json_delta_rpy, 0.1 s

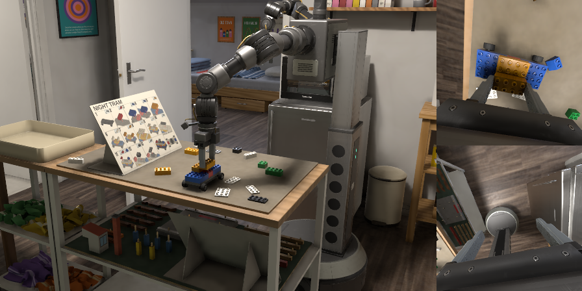R 404 -215 351, 0 0 -100, 0 -100 0, 110. L 192 792 98, 0 0 -100, 3 -100 0, 63. Base. Camera -608 2130 637, 47 -83 -29, -87 -49 0

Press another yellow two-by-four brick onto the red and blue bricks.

{"left": {"position": {"x": 1.1, "y": -0.1, "z": -2.6}, "grip": 0.48}}
